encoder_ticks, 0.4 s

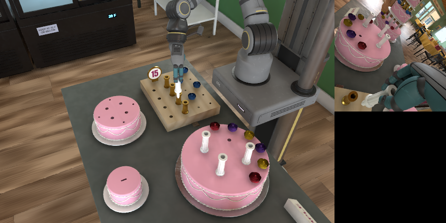R joints -76 -47 -75 127 -19 48 -51, 382 4 963, 0 -1 -100, 51 86 -1, 10, tips 13 27 104, 20 48 105, 5 52 105. Torso joints 502. Base. Camera 733 697 1571, -29 -65 -70, -91 42 -2
1184,1511,1196,3490,1834,2594,1470,10,13,27,104,20,48,105,5,52,105,502,0,0,2048

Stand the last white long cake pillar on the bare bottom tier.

1111,1587,1326,3535,1903,2539,1578,0,14,40,100,19,43,103,5,45,102,502,0,0,2048
